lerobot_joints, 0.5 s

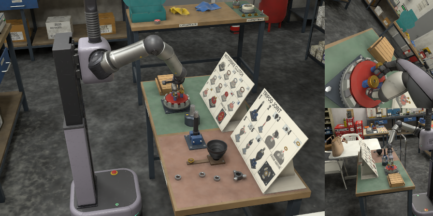R joints 121 18 26 101 15 -23 -101, 459 -7 96, 1 0 -100, 6 100 0, 35, tips 13 15 104, 20 63 105, 5 63 105, -8 34 55. Torso joints 799. Base. Camera 97 -1825 1123, 13 85 -52, 99 -17 -2
{"j1.pos": 121.3, "j2.pos": 18.1, "j3.pos": 26.0, "j4.pos": 100.7, "j5.pos": 14.9, "j6.pos": -23.3, "j7.pos": -101.4, "grip.pos": 44, "thumb_x.pos": 12.5, "thumb_y.pos": 15.2, "thumb_z.pos": 104.4, "index_x.pos": 20.0, "index_y.pos": 63.0, "index_z.pos": 105.1, "middle_x.pos": 5.1, "middle_y.pos": 63.1, "middle_z.pos": 105.4, "ring_x.pos": -8.5, "ring_y.pos": 33.7, "ring_z.pos": 55.0, "t1.pos": 798.6, "forward.pos": 0.0, "left.pos": 0.0, "turn_left.pos": 0.0}

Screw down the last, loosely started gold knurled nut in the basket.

{"j1.pos": 108.6, "j2.pos": 2.7, "j3.pos": 31.2, "j4.pos": 67.5, "j5.pos": -8.8, "j6.pos": -76.2, "j7.pos": -136.8, "grip.pos": 44, "thumb_x.pos": 12.7, "thumb_y.pos": 14.7, "thumb_z.pos": 104.6, "index_x.pos": 20.0, "index_y.pos": 62.6, "index_z.pos": 105.1, "middle_x.pos": 5.2, "middle_y.pos": 63.7, "middle_z.pos": 105.4, "ring_x.pos": -8.5, "ring_y.pos": 34.1, "ring_z.pos": 54.5, "t1.pos": 798.3, "forward.pos": 0.0, "left.pos": 0.1, "turn_left.pos": 0.0}
